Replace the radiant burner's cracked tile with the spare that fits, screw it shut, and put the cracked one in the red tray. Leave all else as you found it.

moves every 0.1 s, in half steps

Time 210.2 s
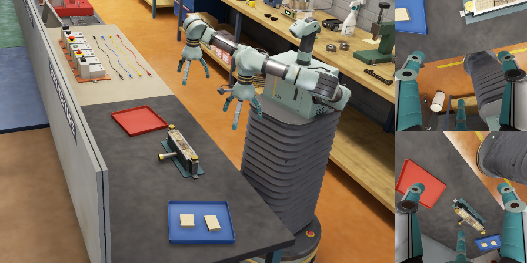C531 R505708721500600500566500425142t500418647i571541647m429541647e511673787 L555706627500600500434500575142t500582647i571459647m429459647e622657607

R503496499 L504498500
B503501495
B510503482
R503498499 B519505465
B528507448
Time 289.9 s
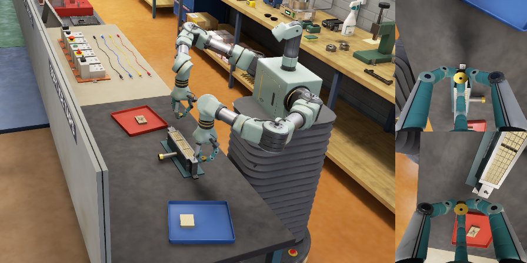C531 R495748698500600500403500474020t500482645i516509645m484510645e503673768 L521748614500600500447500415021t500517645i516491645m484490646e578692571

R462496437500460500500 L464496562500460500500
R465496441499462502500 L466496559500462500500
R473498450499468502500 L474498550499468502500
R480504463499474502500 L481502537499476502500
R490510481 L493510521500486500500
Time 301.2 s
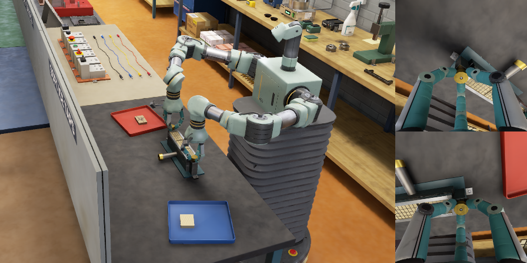C531 R487756686500600500536500593020t500482646i515510645m484508645e498685755 L514756626500600500400500506021t500519645i516491645m484491645e567690579

R501494503502638501500 L502494501500636500500
R502494501502638501500 L502494501500634500500
R501494503499638502500 L503494502500634500500
R502494504499638502500 L503494502500636500500
R502494504500638500500 L503494502500636500500
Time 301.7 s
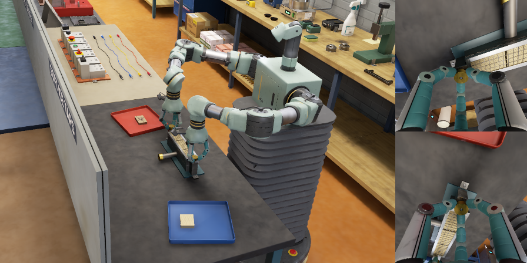C531 R487756686500600500599500516020t500482646i516510646m484509645e497689755 L514756626500600500453500588021t500519645i516491645m485491645e567685580

R502494504500640500500 L503494502500636500500
R502494504500640500500 L503494502500636500500
R502494504500638500500 L503494502499636502500
R503494502500638500500 L503494502500636500500
R503494502500638500500 L503492502500636500500
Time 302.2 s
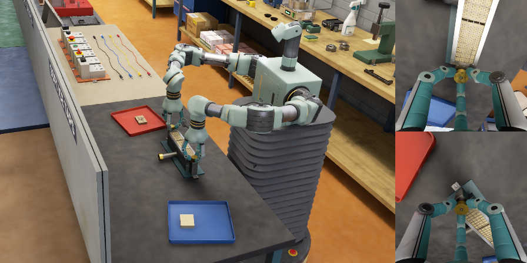C531 R487756686500600500563500423020t500482646i516510646m485509645e497695756 L514756626500600500551500586021t500518645i516491645m485490645e567681581

R503494502500638500500 L503494502500636500500
R503494502500638500500 L503494502500636500500
R503494502500630500500t500518490i477486485m523487485 L503494502500628500500t500483491i478512486m522513486
R503494502500596500500t500506497i491495496m508495496 L503492502500594500500t500494497i492505496m508505496
R503494502500546500500t500499500i501500500m499500500 L503492502500546500500t500501500i501500500m499500500
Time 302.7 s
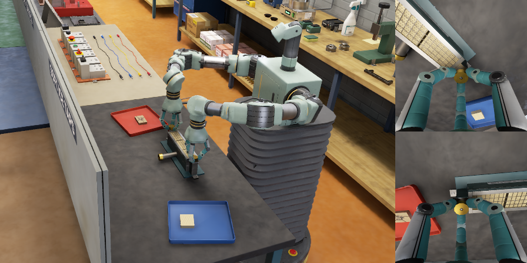C531 R487756686500600500477500403022t500481646i517510646m484510646e496701756 L514756626500600500599500514022t500519645i516490645m483490646e567678582

R503494502500474500500t500498500i501501500m498501500 L503494502499474502500t500502500i502499500m499499500
R502494501500414500500t500497500i502501500m498501500 L502494501500414500500t500503500i503499500m498499500
R502496501500376500500t500496500i503501500m497502500 L502496501500376500500t500504500i503499500m498498500
R502498501500364500500t500493500i507503500m493504500 L502498501500364500500t500506501i505497501m494497500
R502498501500362500500m493504500 L502500501500362500500t500506501i505497501m493497500
